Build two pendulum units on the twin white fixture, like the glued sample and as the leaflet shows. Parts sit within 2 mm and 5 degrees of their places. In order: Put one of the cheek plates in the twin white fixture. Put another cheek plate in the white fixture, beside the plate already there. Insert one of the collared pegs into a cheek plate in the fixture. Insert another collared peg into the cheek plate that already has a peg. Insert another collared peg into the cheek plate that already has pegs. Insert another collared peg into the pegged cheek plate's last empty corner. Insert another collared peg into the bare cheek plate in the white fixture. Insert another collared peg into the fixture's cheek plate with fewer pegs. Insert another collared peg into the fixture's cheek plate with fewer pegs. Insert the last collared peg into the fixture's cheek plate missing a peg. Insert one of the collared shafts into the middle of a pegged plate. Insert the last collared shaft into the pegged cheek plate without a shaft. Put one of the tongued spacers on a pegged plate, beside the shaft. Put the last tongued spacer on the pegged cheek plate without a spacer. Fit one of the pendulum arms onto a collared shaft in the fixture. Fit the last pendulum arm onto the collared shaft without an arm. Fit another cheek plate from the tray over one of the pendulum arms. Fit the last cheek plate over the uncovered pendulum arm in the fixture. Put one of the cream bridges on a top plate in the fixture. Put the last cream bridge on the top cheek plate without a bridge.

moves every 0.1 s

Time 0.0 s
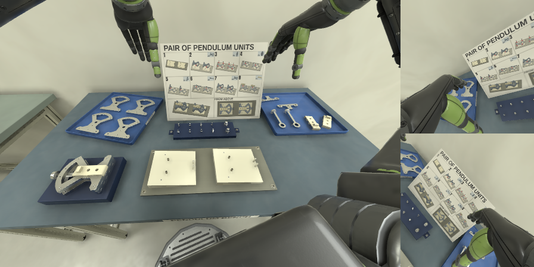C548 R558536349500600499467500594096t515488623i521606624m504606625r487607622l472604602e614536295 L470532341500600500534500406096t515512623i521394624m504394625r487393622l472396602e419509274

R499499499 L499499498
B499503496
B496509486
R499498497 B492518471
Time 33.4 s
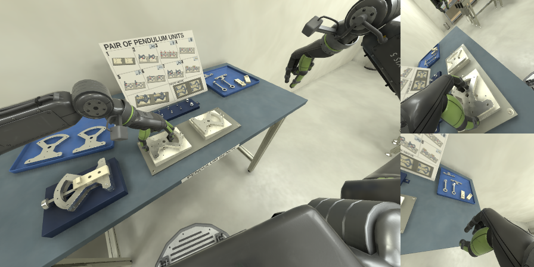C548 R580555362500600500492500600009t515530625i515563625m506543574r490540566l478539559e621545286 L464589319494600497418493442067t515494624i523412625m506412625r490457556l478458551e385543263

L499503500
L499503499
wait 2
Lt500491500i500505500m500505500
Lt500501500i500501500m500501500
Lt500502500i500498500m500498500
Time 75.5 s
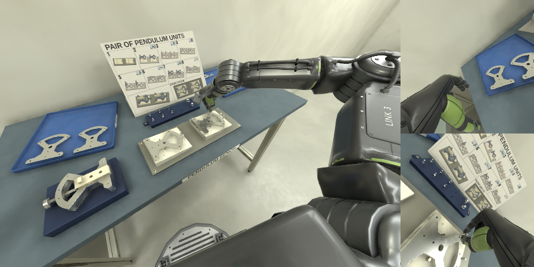C548 R510586366517597517442496581000t516539624i516557626m507544568r490541561l479540555e590531317 L355555281500600500557500418080t515501624i524405625m507406625r490460566l478461560e371546195

R502499500
R502499502
hold
R501501500
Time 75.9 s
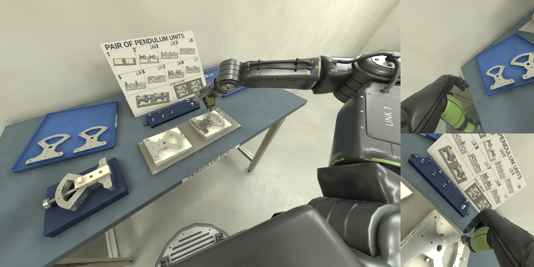C548 R511586366517597517442496581000t516539624i516557626m507544568r490541561l479540555e590531317 L355555281500600500557500418080t515501624i524405625m507406625r490460566l478461560e371546195

hold
R501501500
hold
R501500499
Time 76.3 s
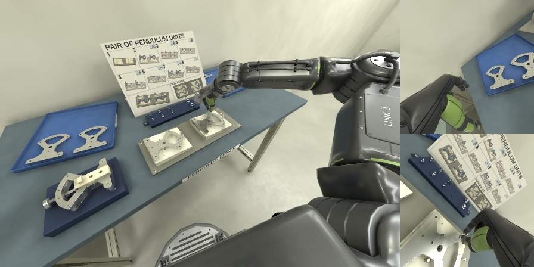C548 R511587366517597517442496581000t516540624i516557626m507544568r490541561l479540555e590531317 L355555281500600500557500418080t515501624i524405625m507406625r490460566l478461560e371546195

R501500499
Rt500505499
R501501500
R501499500
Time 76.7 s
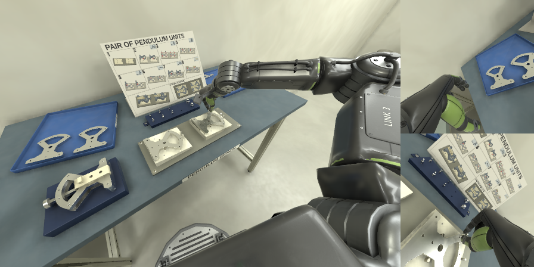C548 R511587366517597517442496581000t515540624i516557626m507544568r490541561l479540555e590531317 L355555281500600500557500418080t515501624i524405625m507406625r490460566l478461560e371546195

hold
hold
hold
hold
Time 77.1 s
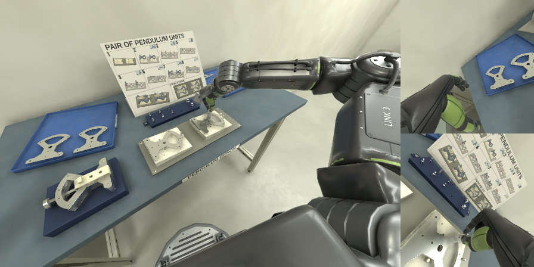C548 R511587366517597517442496581000t515539625i516557626m507544568r490541561l479540555e590531317 L355555281500600500557500418080t515501624i524405625m507406625r490460566l478461560e371546195

hold
R501496500
R502492500
hold
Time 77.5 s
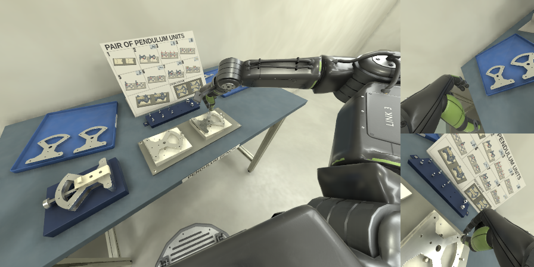C548 R511585366517597517442496581000t515539625i516557626m507544568r490541561l479540555e590531317 L355555281500600500557500418080t515501624i524405625m507406625r490460566l478461560e371546195

R501497499
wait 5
R502500499
R502501499
R502502498
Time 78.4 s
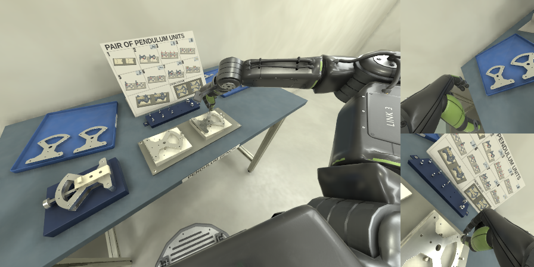C548 R511585366517597517442496581000t515539625i516557626m507544568r490541561l479540555e590531317 L355555281500600500557500418080t515501624i524405625m507406625r490460566l478461560e371546195

R502503498
R502503498
R501502499
R501501500
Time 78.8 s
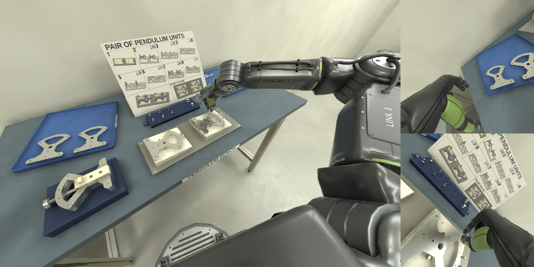C548 R511586366517597517442496581000t515539625i516557626m507544568r490541561l479540555e591531317 L355555281500600500557500418080t515501624i524405625m507406625r490460566l478461560e371546195

hold
R501500499
R501500499
hold
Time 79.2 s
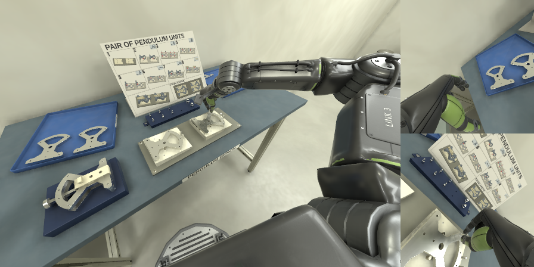C548 R511587365517597517442496581000t515539625i516557626m507544568r490541561l479540555e591532317 L355555281500600500557500418080t515501624i524405625m507406625r490460566l478461560e371546195

R501500500
hold
R501501499
R501502499
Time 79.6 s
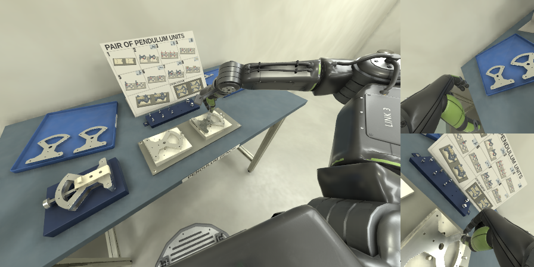C548 R511587366517597517442496581000t515539625i516557626m507544568r490541561l479540555e591532317 L355555281500600500557500418080t515501624i524405625m507406625r490460566l478461560e371546195

R501502500t499504499i501494498
R501502500
hold
R501501499t501506498
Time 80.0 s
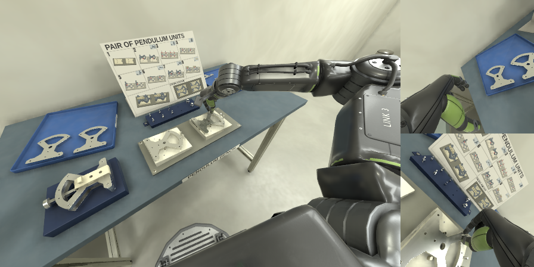C548 R511588366517597517442496581000t514539625i516556626m507544568r490541561l479540555e590532317 L355555281500600500557500418080t515501624i524405625m507406625r490460566l478461560e371546195

hold
hold
hold
Rt501503499i501497499
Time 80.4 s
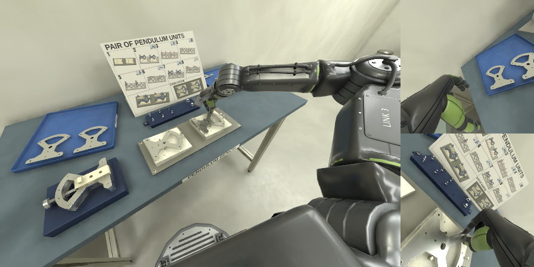C548 R511589366517597517442496581000t514539625i516556626m507544568r490541561l479540555e591532317 L355555281500600500557500418080t515501624i524405625m507406625r490460566l478461560e371546195

Rt499500500i500499500
Rt500498500i500502500
Rt500496500i499504500
Rt501491500i499508500m500500502r500500501l500500501
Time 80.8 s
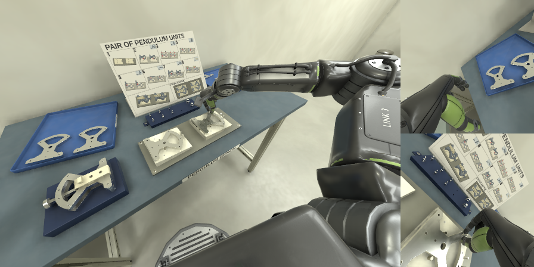C548 R511589366517597517442496581000t514537625i516558626m507544568r490541561l479540555e591532317 L355555281500600500557500418080t515501624i524405625m507406625r490460566l478461560e371546195

Ri499506500r500500502l500500502
Rt501496500i500503500m500500502r500499503
Rm500500502r500499503l500500502
Rm500500502r500500502
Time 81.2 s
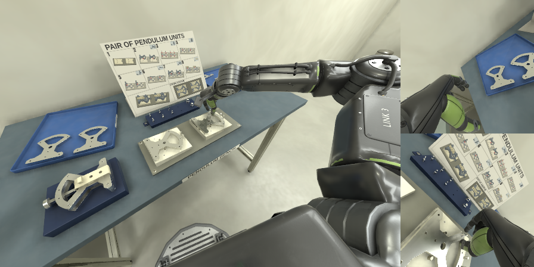C548 R511589366517597517442496581009t515530625i516564626m507544571r490540564l478540557e591532317 L355555281500600500557500418080t515501624i524405625m507406625r490460566l478461560e371546195

Rm499500502r500500502l500500502
Rm499500502r500500502
Rm500500502l500499501
hold
R501495499m500500501
R499488498l501500501
R492482497
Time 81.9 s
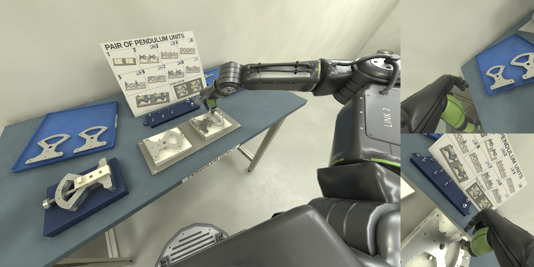C548 R511587365517597517442496581009t515530625i516564626m506544574r490540566l478539559e590532317 L355555281500600500557500418080t515501624i524405625m507406625r490460566l478461560e371546195

R482480498
R467485500500500499500e468485512
R452495503501500498500e450486517
R442502505502500497500
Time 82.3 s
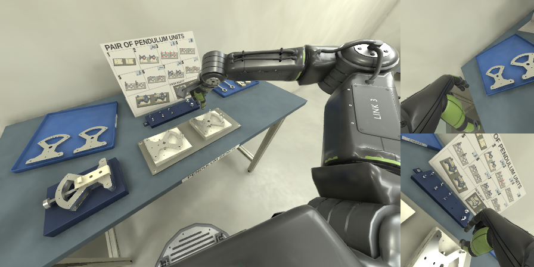C548 R497581366518597517442497581009t515530625i516564626m506544574r490540566l479539560e577526322 L355555281500600500557500418080t515501624i524405625m507406625r490460566l478461560e371546195

R439504506502500497500
R443504505502500498500
R453505504502500498500e448501505
R468506504
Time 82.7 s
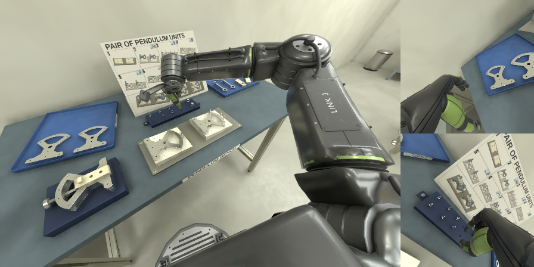C548 R473583368523595519442498581009t515530625i516564626m506544574r490540566l479539560e552526326 L355555281500600500557500418080t515501624i524405625m507406625r490460566l478461560e371546195

R484507503
R495507502
hold
R501500500501500500500
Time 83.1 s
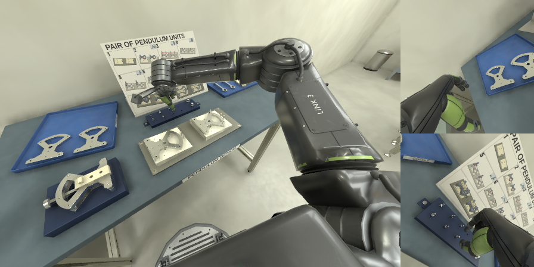C548 R468586369523595520442497581009t515530625i516564626m506544574r490540566l479539560e546528326 L355555281500600500557500418080t515501624i524405625m507406625r490460566l478461560e371546195

hold
hold
Rt500505499i500496499r500500499l500500499
Ri500495499m500500497r500500497l500500498
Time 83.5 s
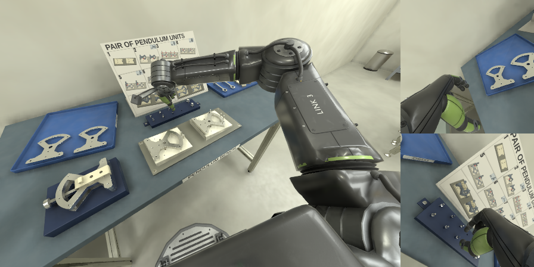C548 R468586369524595520442497581008t515531624i516563625m506544574r490540566l479539560e546528326 L355555281500600500557500418080t515501624i524405625m507406625r490460566l478461560e371546195

Rt500503499i500497499m500500499r500500499l500500499
Rt500498500i500501500m500500501r500500501l500500501
R501499499
hold
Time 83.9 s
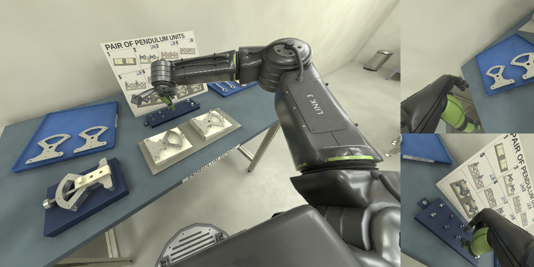C548 R468586369524595520442497581006t515532624i516562625m506544574r490540566l479539560e546528326 L355555281500600500557500418080t515501624i524405625m507406625r490460566l478461560e371546195

hold
R501506499
R501513499
R501516499
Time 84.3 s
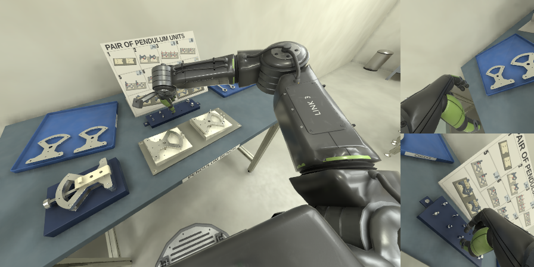C548 R468590369524595520442497581006t515531624i516562625m506544574r490540566l479539560e546529327 L355555281500600500557500418080t515501624i524405625m507406625r490460566l478461560e371546195

R501513499
R501507499
hold
hold
R502499500t500504500i500497500
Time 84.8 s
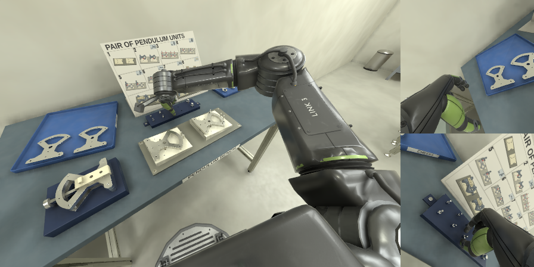C548 R468593369524595520442497581006t515532624i516562625m506544574r490540566l479539560e546531327 L355555281500600500557500418080t515501624i524405625m507406625r490460566l478461560e371546195

hold
Rt500504500i500497500
Rt500504500i500497500
Ri500497500
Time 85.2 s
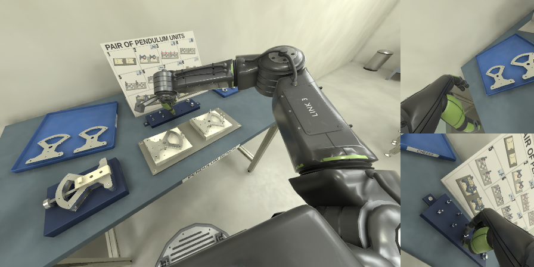C548 R468593369524595520442497581000t515537624i516558625m506544574r490540566l479539560e546531327 L355555281500600500557500418080t515501624i524405625m507406625r490460566l478461560e371546195

Rt500504500i500496500
Rt500499500i500496500
Rt501503499i501498499
Rt501504498i501497498m500500497r500500498l500500498
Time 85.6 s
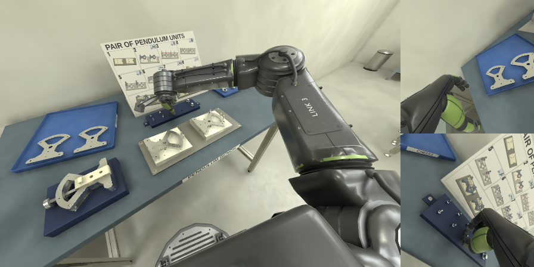C548 R468593369524595520442497581000t515537624i516556625m506544574r490540566l479539560e546531327 L355555281500600500557500418080t515501624i524405625m507406625r490460566l478461560e371546195

Rt501507499r500500497
Rt500505499i500496499m500500497r500500497l500500497
Rm500500497r500500497
Rr500501498l500501498
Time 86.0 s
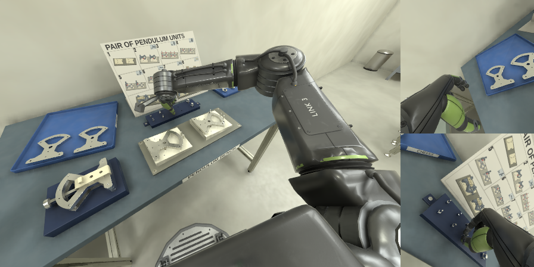C548 R468593369524595520442497581000t515538624i516556625m506544570r490540562l478540556e546531328 L355555281500600500557500418080t515501624i524405625m507406625r490460566l478461560e371546195

Rt501504499m500500498
R501497500
R501493499
R501490499
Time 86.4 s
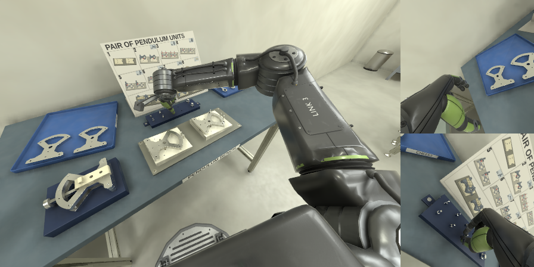C548 R468591369524595520442497581000t515538624i516556625m506544568r490541561l478541555e546531327 L355555281500600500557500418080t515501624i524405625m507406625r490460566l478461560e371546195

R501488499
R501486498
R501485496e500490497
R507486490500500501500e507489497
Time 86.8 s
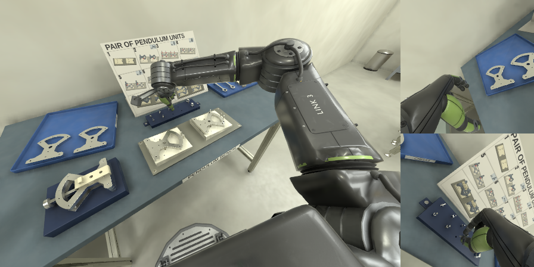C548 R468586368524595520442497581000t515538624i516556625m506544568r490541561l478541555e546528326 L355555281500600500557500418080t515501624i524405625m507406625r490460566l478461560e371546195

R515488483e518490497
R528490475499500502500e531491497
R539492468499500502500e541492495
R545493465499500502500e546493492
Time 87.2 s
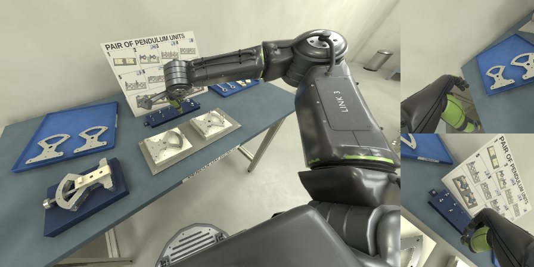C548 R481582356521596520442496581000t515538624i516556625m506544568r490541561l478541555e559524325 L355555281500600500557500418080t515501624i524405625m507406625r490460566l478461560e371546195

R546494463498500502500e547495489
R545494463497500502500e546497486
R542495465498500502500e544500485
R537498471498500501500e537503486
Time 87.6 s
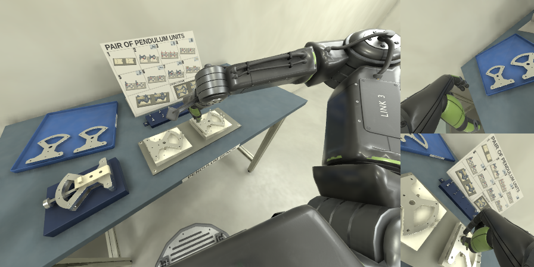C548 R499580341517597518442495581000t515538624i516556625m506544568r490541561l478541555e579523320 L355555281500600500557500418080t515501624i524405625m507406625r490460566l478461560e371546195

R530501478498500501500e529504487
R519504487
R510506494
R504505499
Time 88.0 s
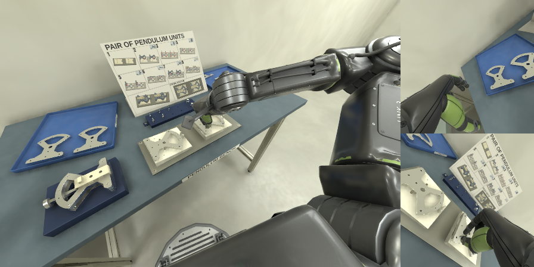C548 R506582337516597517442496581000t515538624i516556625m506544568r490541561l478541555e588525316 L355555281500600500557500418080t515501624i524405625m507406625r490460566l478461560e371546195

R502502500
hold
hold
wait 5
R501501500
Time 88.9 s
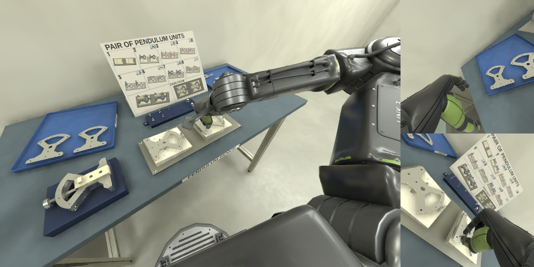C548 R506582337517597517442496581000t515538624i516556625m506544568r490541561l478541555e588525316 L355555281500600500557500418080t515501624i524405625m507406625r490460566l478461560e371546195

R501502499
R501503499
R502503499
R501503499
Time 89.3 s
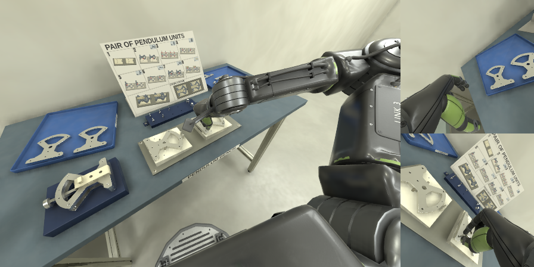C548 R506584336517597516442496581000t515538624i516556625m506544568r490541561l478541555e588526316 L355555281500600500557500418080t515501624i524405625m507406625r490460566l478461560e371546195

R501502500
hold
R501500500
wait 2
R501500500
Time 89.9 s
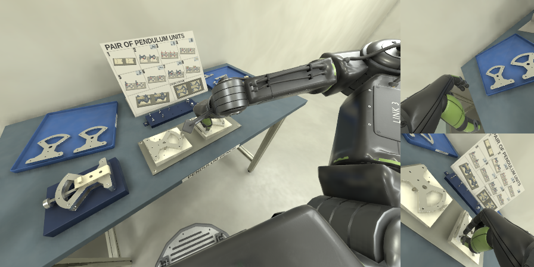C548 R506585336517597516442496581000t515538624i516556625m506544568r490541561l478541555e588526317 L355555281500600500557500418080t515501624i524405625m507406625r490460566l478461560e371546195

R501501500
hold
hold
R501500499
